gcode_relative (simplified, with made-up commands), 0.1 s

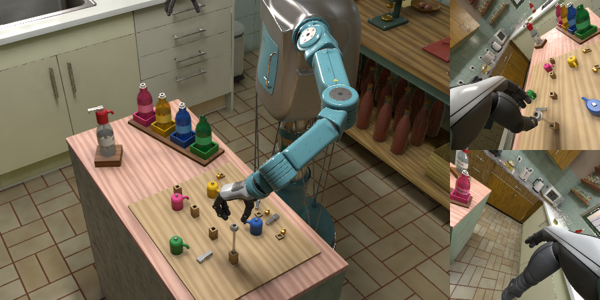R 357 -426 1124, 0 0 -100, 100 0 0, 96, tips 15 -12 123, 21 106 124, 4 106 125. L 383 654 1063, 0 0 -100, -86 50 0, 30, tips 15 -24 125, 24 -69 126, 7 -70 126. Base. Camera 609 1622 2098, -16 -76 -63, -98 20 0

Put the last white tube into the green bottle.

T2 G91 G1 X0.0 Y0.0 Z0.0 A0.0 B0.0 C0.0 S31.0
